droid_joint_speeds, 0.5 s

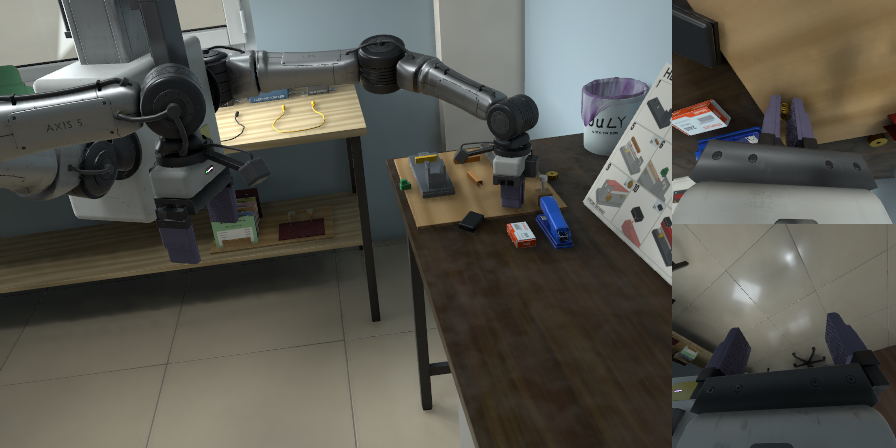R joints -7 114 19 117 117 -89 32, 380 -423 275, 0 0 -100, 0 -100 0, 94. L joints 90 21 -106 54 100 -77 23, 687 205 25, 0 -1 -100, 15 99 -1, 12. Torso joints 180. Base. Camera 837 -1093 669, -34 82 -46, 94 32 -12

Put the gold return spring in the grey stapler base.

[0.00, 0.00, 0.00, 0.00, 0.00, 0.00, 0.00, 0.00, 0.19, 0.07, -0.03, 0.14, 0.09, -0.11, 0.00, 0.92, 0.000, 0.000, 0.000, 0.000]
